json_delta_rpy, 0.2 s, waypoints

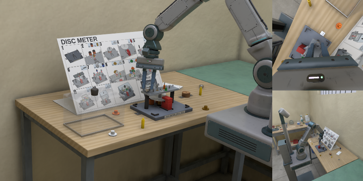R 488 228 117, -13 17 -98, 79 61 0, 24. Base. Camera -737 1323 631, 73 -61 -31, -63 -78 5

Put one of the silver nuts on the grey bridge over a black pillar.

{"arm": {"position": {"x": 0.1, "y": 0.1, "z": -0.1}, "rotation": {"roll": -0.1, "pitch": 0.0, "yaw": 0.0}, "grip": 0.31}}
